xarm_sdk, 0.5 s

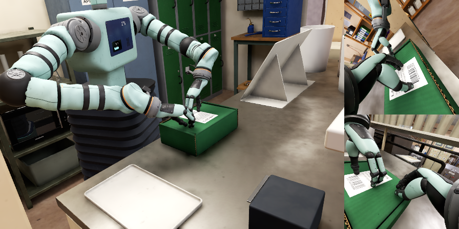R 414 -255 88, 26 48 -84, 96 -6 26, 3, tips 13 33 103, 18 47 104, 3 50 105. L 413 -156 85, 3 -1 -100, 18 98 0, 50, tips 14 -11 104, 18 -76 105, 4 -72 105. Base. Camera 666 -988 456, -35 85 -39, 94 34 -9
right.set_servo_cartesian([414.2, -254.9, 87.9, 162.5, -28.8, 94.9])
right.set_gripper_position(29)
right.move_thumb(12.7, 32.9, 103.3)
right.move_index(17.7, 46.9, 104.3)
right.move_middle(3.4, 49.6, 104.5)
left.set_servo_cartesian([413.0, -155.6, 85.1, -179.9, 1.9, 169.9])
left.set_gripper_position(532)
left.move_thumb(13.6, -10.9, 104.4)
left.move_index(17.8, -75.6, 105.4)
left.move_middle(4.4, -72.2, 104.6)
base.move(0.0, 0.0, 0.0)

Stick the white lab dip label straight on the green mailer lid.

right.set_servo_cartesian([414.8, -255.1, 83.7, 162.8, -28.9, 94.7])
right.set_gripper_position(0)
right.move_thumb(13.0, 30.0, 104.2)
right.move_index(18.0, 48.1, 104.9)
right.move_middle(3.5, 48.1, 105.1)
left.set_servo_cartesian([459.2, -173.9, 81.6, -180.5, 2.4, 170.3])
left.set_gripper_position(515)
left.move_thumb(12.3, -8.4, 104.7)
left.move_index(17.2, -70.4, 105.6)
left.move_middle(3.4, -70.2, 105.5)
base.move(0.1, 0.0, 0.0)
